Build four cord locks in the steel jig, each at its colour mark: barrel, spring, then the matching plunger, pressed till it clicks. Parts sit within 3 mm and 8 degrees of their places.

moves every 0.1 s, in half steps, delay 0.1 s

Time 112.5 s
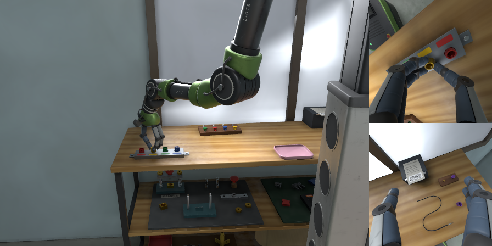C520 R668574527520571568596500472126t500425646i512574647m488574647e655545400 L465617504508599491419511558009t500514645i512488647m488488647e530542435

hold
Lt500498499i500502499
Lt500499500i500501500m500501500
Lt500501500i500499500m500499500
Lt500502500i500498500m500498500
Lt500503500i500497500m500496500
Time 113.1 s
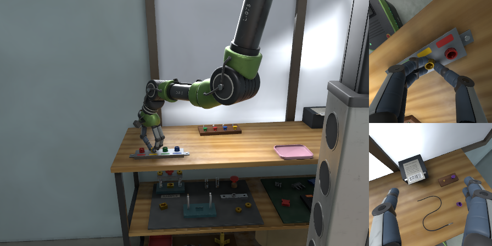C520 R668574527520571568596500472126t500425646i512574647m488574647e655545400 L465617504507599491419511558012t500515645i512486647m488487647e530542435

Lm500497500
Li500497500m500496500
Lm500498500
Li500499500
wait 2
L501478498
L504458501502502501500
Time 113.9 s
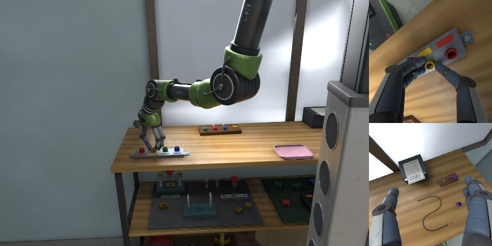C520 R668574527520571568596500472126t500425646i512574647m488574647e655545400 L465615504507599491419511558018t500518645i512483647m488483647e530542435

L517438510510502507500
L535432520518504513500
L554440531525504520500
L564454541532506523500
L572470547537508524500
